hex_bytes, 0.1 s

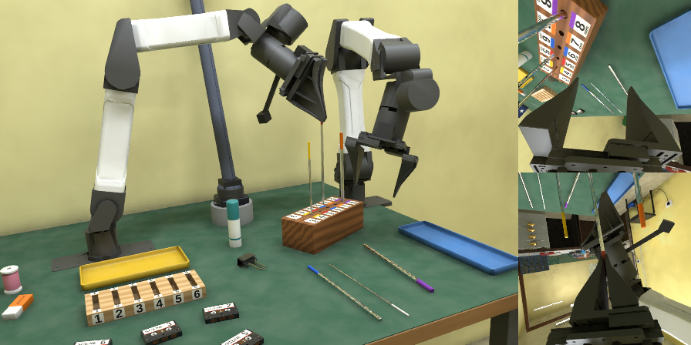R 116 105 902, 69 58 -43, 52 1 85, 4. L 216 244 863, -33 92 -19, 88 23 -43, 75. Camera 1137, -1 23 97, 100 6 0

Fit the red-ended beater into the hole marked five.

81A7BA7FB8087F5808FFF800800800800800800000
